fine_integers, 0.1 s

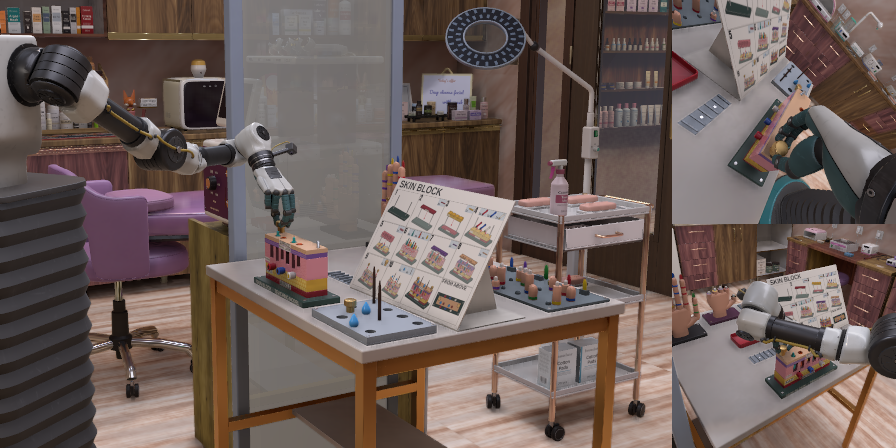R 553 -386 159, 0 0 -100, -50 -86 0, 18, tips 15 29 124, 24 62 126, 6 62 124, -10 43 56, -22 42 51. Base. Camera -1438 -1453 588, 89 41 -19, 42 -91 0
55297,-38612,15902,30314,-8216,-64,1823,1474,2858,12437,2399,6175,12556,570,6189,12438,-1004,4297,5588,-2202,4200,5066,0,0,0

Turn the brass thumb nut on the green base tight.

55303,-38669,15994,30391,-7954,-84,322,1674,4059,12137,2299,5475,12356,571,5789,12338,-1016,4321,5580,-2165,4201,5055,-3,1,0
